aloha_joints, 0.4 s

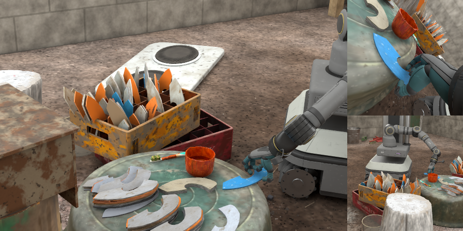R joints -105 87 -54 66 27 57 99, 288 432 196, 0 0 -100, 87 -50 0, 21, tips 14 16 91, 14 63 92, 5 37 62. Torso joints 22. Camera 193 1792 1025, 22 -88 -43, -97 -25 2
[-1.830, 1.523, -0.942, 1.157, 0.469, 0.990, 1.730, 0.27, 0.014, 0.016, 0.091, 0.014, 0.063, 0.092, 0.005, 0.037, 0.062, 0.022]

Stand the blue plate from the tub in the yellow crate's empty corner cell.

[-1.836, 1.525, -0.950, 1.164, 0.481, 0.990, 1.723, 0.17, 0.015, 0.021, 0.091, 0.015, 0.058, 0.092, 0.005, 0.037, 0.062, 0.019]
